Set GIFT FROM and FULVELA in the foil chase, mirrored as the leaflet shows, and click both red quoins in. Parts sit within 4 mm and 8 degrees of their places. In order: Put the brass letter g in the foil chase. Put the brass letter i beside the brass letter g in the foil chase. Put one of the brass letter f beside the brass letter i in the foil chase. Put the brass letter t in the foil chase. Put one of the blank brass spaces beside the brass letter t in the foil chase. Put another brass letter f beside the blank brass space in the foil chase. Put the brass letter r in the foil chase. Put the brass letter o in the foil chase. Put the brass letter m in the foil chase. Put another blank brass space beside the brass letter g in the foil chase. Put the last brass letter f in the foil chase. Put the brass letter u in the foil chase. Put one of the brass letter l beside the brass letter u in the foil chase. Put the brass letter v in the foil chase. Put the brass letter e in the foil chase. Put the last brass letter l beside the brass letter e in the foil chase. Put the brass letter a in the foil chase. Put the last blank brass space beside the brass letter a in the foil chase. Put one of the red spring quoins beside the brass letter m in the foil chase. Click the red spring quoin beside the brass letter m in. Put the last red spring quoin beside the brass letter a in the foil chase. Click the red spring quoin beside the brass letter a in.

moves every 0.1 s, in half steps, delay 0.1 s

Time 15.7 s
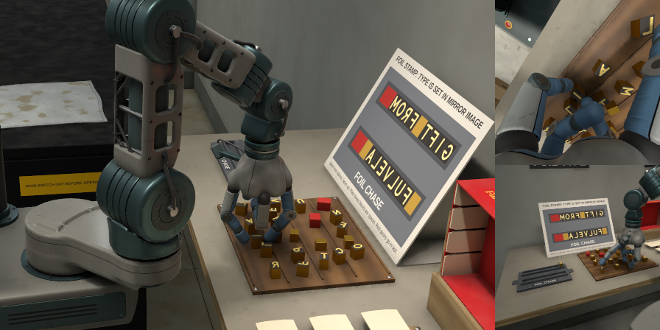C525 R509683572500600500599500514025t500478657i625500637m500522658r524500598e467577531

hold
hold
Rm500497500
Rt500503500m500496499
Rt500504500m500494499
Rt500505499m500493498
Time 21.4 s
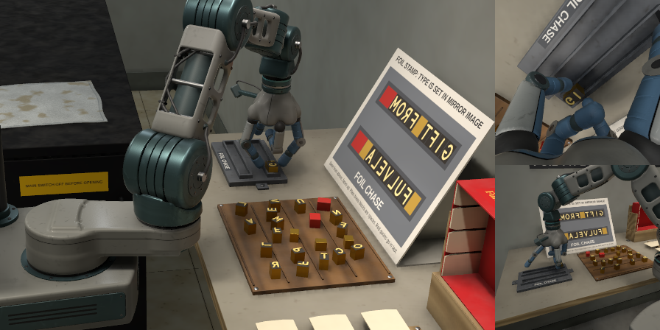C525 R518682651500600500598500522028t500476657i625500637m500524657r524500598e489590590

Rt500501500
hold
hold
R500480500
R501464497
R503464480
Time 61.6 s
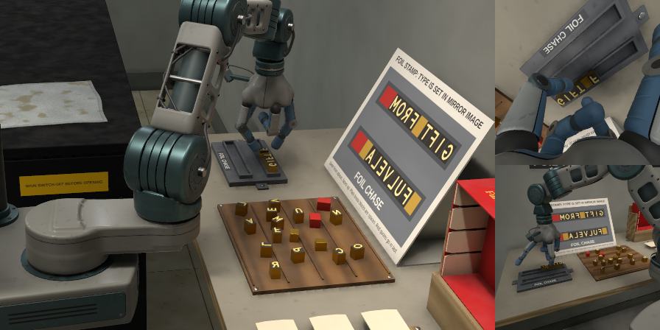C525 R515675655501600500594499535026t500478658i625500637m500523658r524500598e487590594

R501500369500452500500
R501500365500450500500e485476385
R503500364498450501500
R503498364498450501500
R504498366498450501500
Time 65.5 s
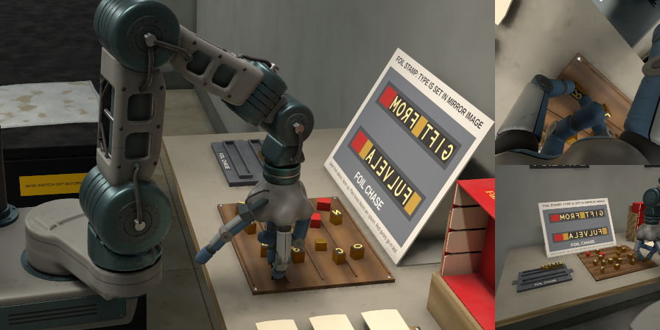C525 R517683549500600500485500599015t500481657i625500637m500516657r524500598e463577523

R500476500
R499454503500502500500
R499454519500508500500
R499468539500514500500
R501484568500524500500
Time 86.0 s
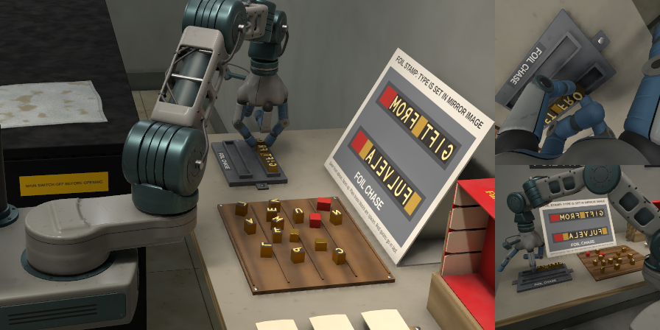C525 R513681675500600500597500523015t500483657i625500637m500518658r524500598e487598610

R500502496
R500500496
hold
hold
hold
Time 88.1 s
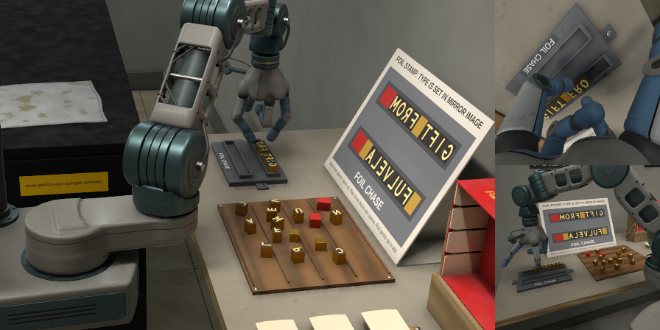C525 R513675668500600501597500526024t500478658i625500637m500522658r524500598e486594604

R510498385498478501500
R510500373500476500500
R510500369500476500500
R510498369498478501500
R511500371498478501500
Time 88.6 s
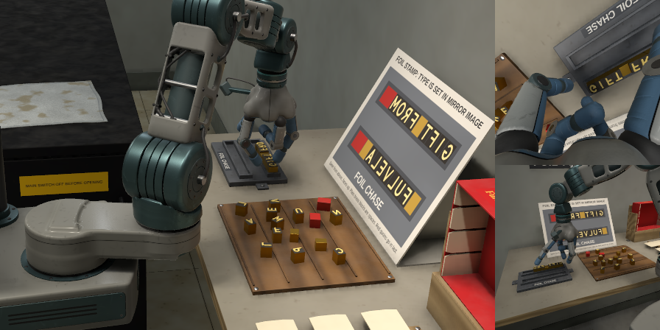C525 R516675636501600501589499545024t500478658i625500637m500522658r524500598e485584579

R510500369498476501500
R510500369498476501500
R510500373498478501500
R508506386498480501500
R508512402498482501500
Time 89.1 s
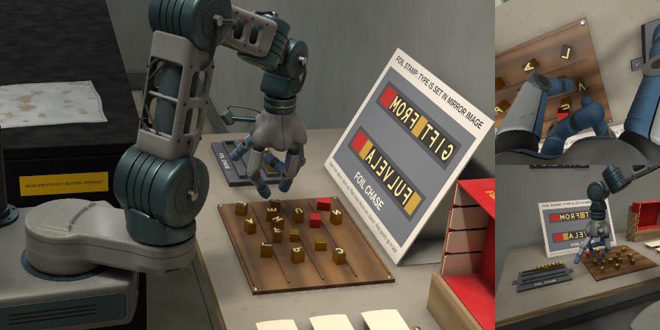C525 R518675602500600501578499563024t500478658i625500637m500522658r524500598e479579552

R506514433498488501500
R505512459498494501500
R501508481
R501502493
hold
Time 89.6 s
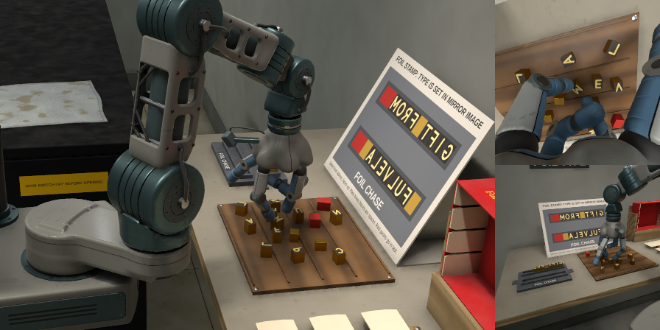C525 R519678589500600500572500569024t500478658i625500637m500522658r524500598e476578543

hold
R501512502
R500524500
R500526500
R500516500
R500508500
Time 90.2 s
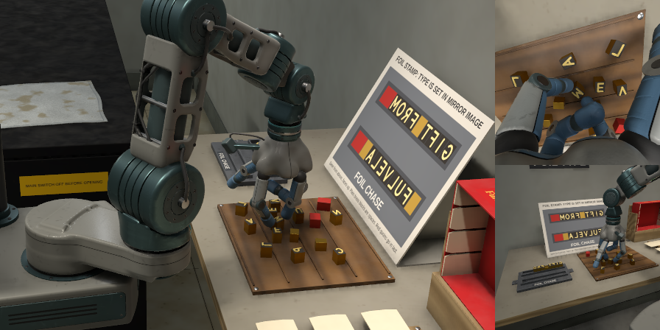C525 R519682589500600500573500569024t500478658i625500637m500522658r524500598e477578545

hold
hold
hold
Rt500504500m500494500
hold
hold
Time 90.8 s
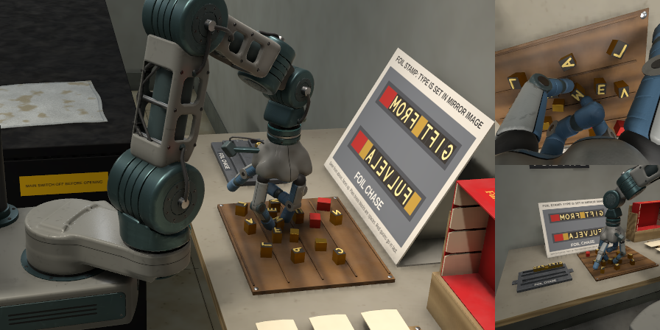C525 R519683589500600500573500569020t500480658i625500637m500519658r524500598e478578545

Rm500497499
Rt500503499m500496498
Rt500504499m500494497
Rt500505498m500493496
Rm500492496
Rm500491495
Rt500505497m500490495
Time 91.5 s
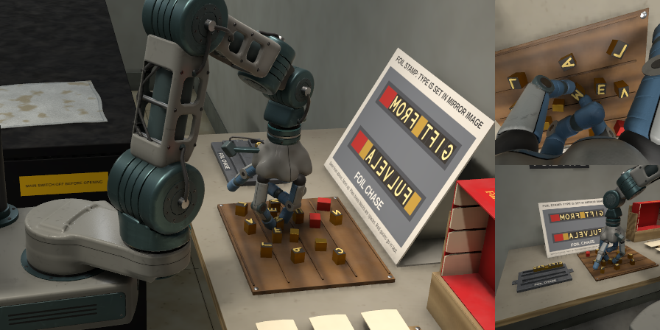C525 R519683589500600500573500569016t500482658i625500637m500517658r524500598e478578545

hold
hold
R500476500
R499454503
R497454520500504500500
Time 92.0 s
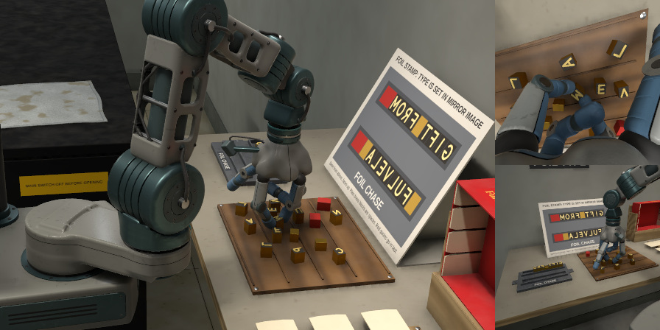C525 R519681589500600500573500569015t500482657i625500637m500516657r524500598e477578544

R496468543500508500500e507504512
R494484576500512500500
R491494601500516500500
R490500624500520500500
R489502634500524500500
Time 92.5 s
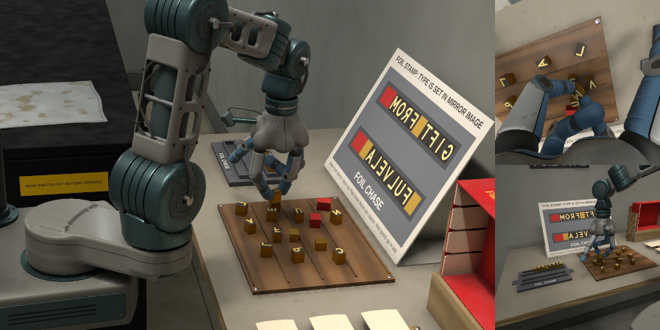C525 R518674603500600500578500562015t500482657i625500637m500516657r524500598e479579551

R488500637500524500500
R489500638502524499500
R489500638502524499500
R488500637502524499500
R487500639502522499500
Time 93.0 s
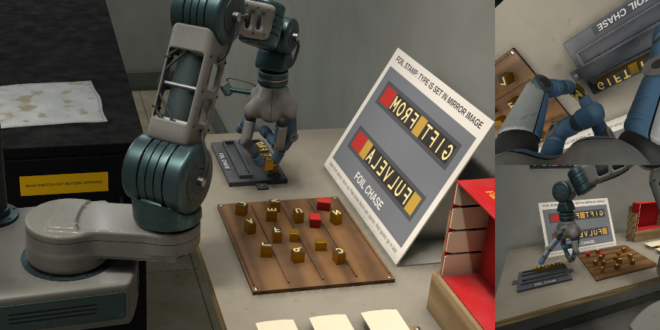C525 R515674639499600499590501543015t500482657i625500637m500516657r524500598e485585579

R488500637502522499500
R489502622502520499500e502548599
R491506601502518499500
R496508571502512499500
R497508545502508499500
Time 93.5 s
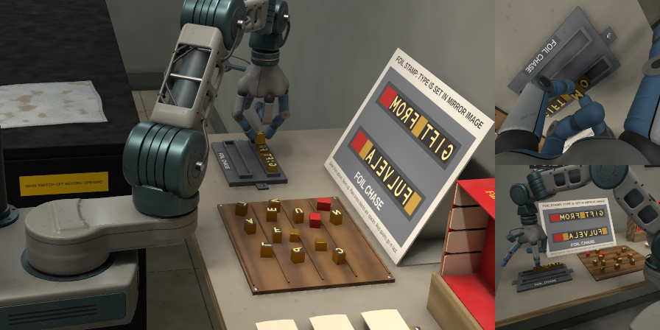C525 R512674673499600499597501525015t500482657i625500637m500516657r524500598e486596607

R500516521
R501522506
R502516499
hold
R499500498
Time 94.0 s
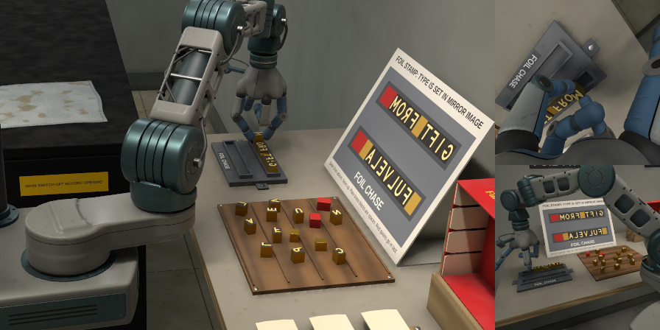C525 R512679679500600500598501521015t500482657i625500637m500516657r524500598e486600613

hold
hold
R500500500
R500504500
R500508500
R499510498
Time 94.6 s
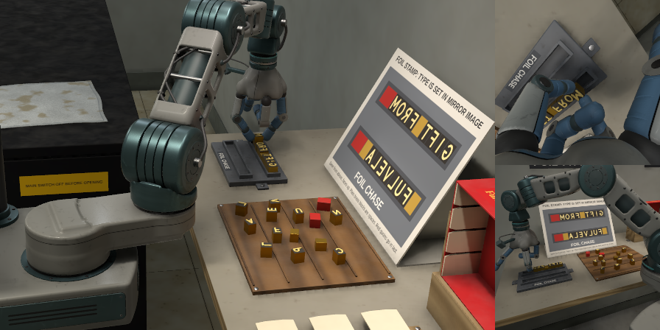C525 R512679679500600500598500521015t500482657i625500637m500516657r524500598e486600613

R501510497
R501510497
R500506496
R502502495
hold
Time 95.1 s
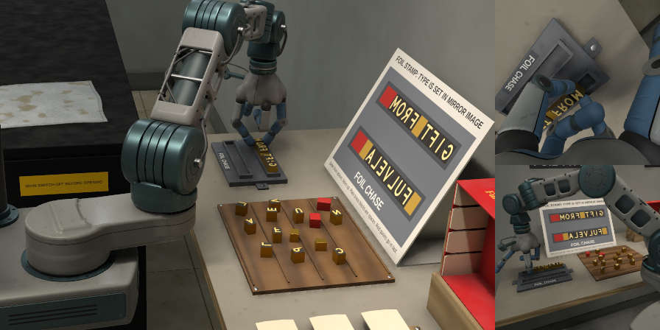C525 R512682678500600500598500521015t500482657i625500637m500516657r524500598e487600613

hold
hold
Rt500496500m500507500
Rt500494500m500508499
Rt500493500m500508499
Rt500498500m500504500
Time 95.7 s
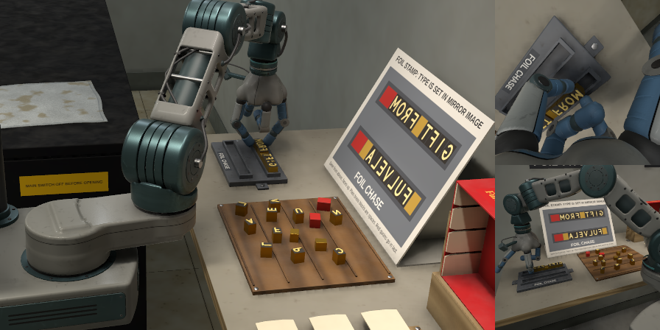C525 R512682678500600500598500521022t500479657i625500637m500520657r524500598e487600612

Rt500501500m500500501
Rt500503500m500498501
hold
hold
hold
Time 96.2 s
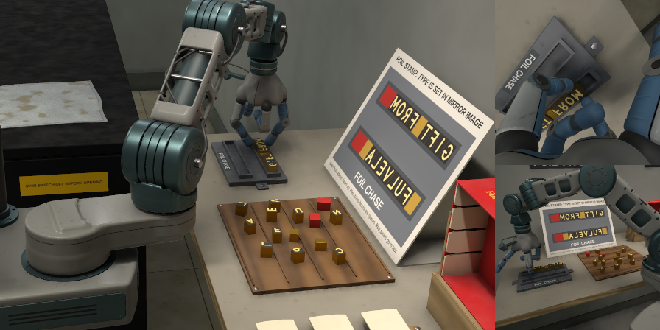C525 R512682678500600500598500521025t500478657i625500637m500522657r524500598e487600612

R499482498
R500464496
R504464482
R509476463500502500500
R517488436500504500500
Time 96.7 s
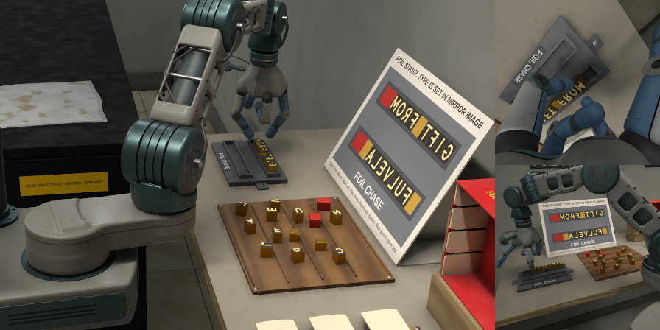C525 R513676675500600500598500521024t500478657i625500637m500522657r524500598e486598610

R523496410500506500500
R527500392500506500500
R529500382500506500500
R529498379498506501500
R531498378498508501500
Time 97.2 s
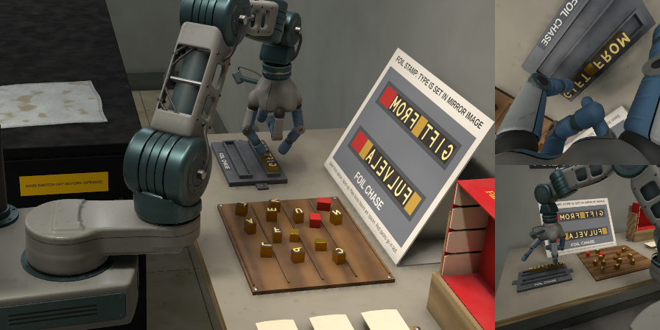C525 R519675649500600501599499516024t500478657i625500637m500522657r524500598e487589590

R531500378498508501500e501480406
R531500378498508501500
R531500378498506501500
R530500381500506500500
R529500379500508500500
